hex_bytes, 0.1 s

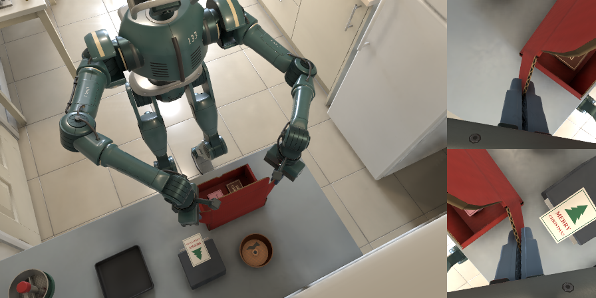R -61 1044 324, 20 98 0, 4 -1 -100, 3. L 185 1043 441, -13 98 -16, -75 1 66, 2. Base. Camera 1217, 2 88 47, 100 -2 0

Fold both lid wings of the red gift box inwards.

8027D87FA7D38018D5F4C80382580182B801737F65800800800
